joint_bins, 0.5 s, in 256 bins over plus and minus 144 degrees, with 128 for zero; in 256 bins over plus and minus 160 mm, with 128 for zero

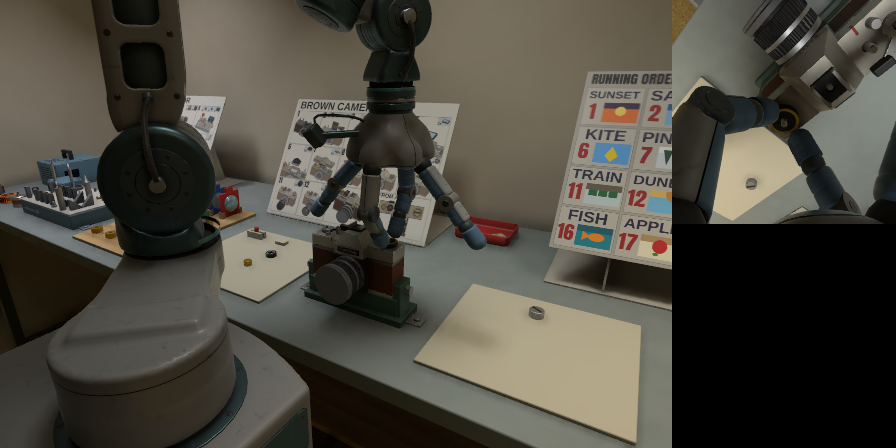R joints -46 83 -6 126 0 60 -38, 394 -43 133, 0 0 -100, 100 3 0, 18, tips 0 -19 157, 119 0 143, 0 18 157, -119 0 142. Torso joints 532. Base. Camera -90 -313 350, 75 56 -35, 59 -81 -3

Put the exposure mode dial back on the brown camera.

126 126 125 126 128 132 129 28 128 130 128 129 128 127 128 126 128 127 128 127 128 128 128 128
